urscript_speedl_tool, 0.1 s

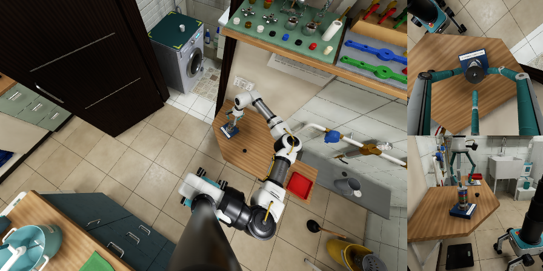R 231 1004 509, 0 100 0, 17 0 99, 69, tips 0 -41 199, 35 21 199, -36 21 200. Base. Camera 1977, 0 93 36, 100 0 0

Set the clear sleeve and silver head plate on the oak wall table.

speedl(in_tool([-0.005, -0.005, 0.079, 0.00, 0.00, 0.00]), a=5)
rq_move(153)
set_thumb([0.000, 0.000, 0.000])
set_index([0.000, 0.000, 0.000])
set_middle([0.000, 0.000, 0.000])
set_base([0.000, 0.000, 0.00])
